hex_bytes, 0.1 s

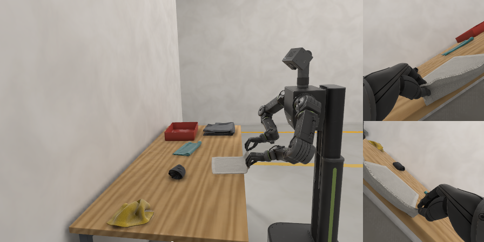R 423 620 1727, -53 85 -3, -85 -53 3, 0, tips 13 39 102, 19 47 106, 4 46 104, -11 41 103, -23 43 92. L 368 622 1483, -43 83 35, 83 52 -20, 0, tips 13 -32 106, 17 -44 106, 3 -43 107, -11 -39 102, -23 -40 92. Base. Camera 676, -1 22 98, 100 6 0

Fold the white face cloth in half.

8027FB7F9800800800FFF8008008008008008008008008008008008008008008008028057F9800800800FE88008008008008008008008008008008008008008008007FA800800
